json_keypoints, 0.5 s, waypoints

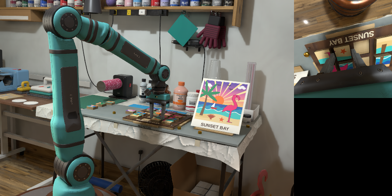R 518 21 56, 0 0 -100, -43 91 0, 52. Camera -438 -1140 440, 59 78 -19, 80 -60 5
{"arm": {"points": [517.3, 21.2, 176.2, 533.1, -11.4, 56.3, 502.6, 53.6, 56.1]}}

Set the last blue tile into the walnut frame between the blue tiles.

{"arm": {"points": [458.8, 197.3, 200.9, 474.9, 162.4, 80.8, 442.5, 233.2, 81.0]}}
